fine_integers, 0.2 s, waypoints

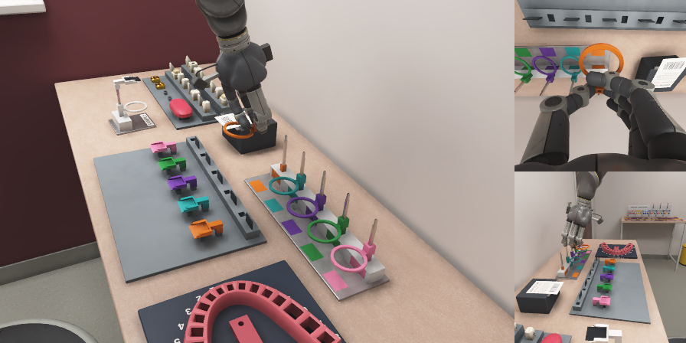R 640 306 1044, 25 19 -95, -50 87 4, 10, tips 0 -19 176, 30 -12 158, 0 14 176, -30 24 178. Base. Camera 722 -516 1463, -8 83 -56, 99 12 4
64021,30583,104360,-7276,27455,1678,971,0,-1903,17629,3034,-1204,15775,0,1398,17640,-3034,2437,17798,0,0,0

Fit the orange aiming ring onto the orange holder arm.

67896,32763,104778,-7369,27287,1811,0,0,-20,16822,3034,-1254,15808,0,-856,16543,-3034,2365,17729,75,1,11
